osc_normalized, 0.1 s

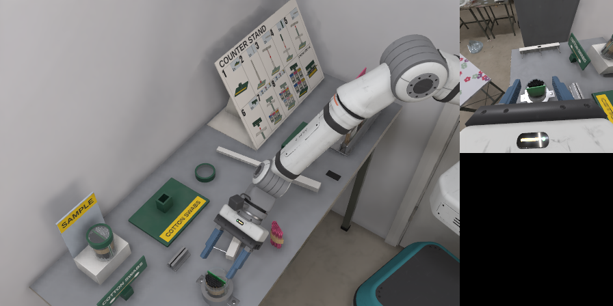R 344 697 870, -16 80 -57, 98 20 1, 66. Camera -90 989 1827, 53 -40 -75, -61 -79 -1

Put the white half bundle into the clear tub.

[0.031, -0.071, 0.012, 0.001, 0.001, -0.108, -0.26]
